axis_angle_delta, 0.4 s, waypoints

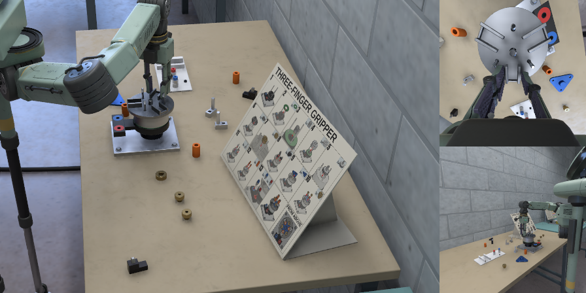R 560 112 135, 0 0 -100, -96 27 0, 34. Base. Camera 825 -1555 1139, -4 81 -58, 100 7 3

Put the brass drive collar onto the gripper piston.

position: 0.2 -1.3 4.4
base: 0.0 0.0 0.0
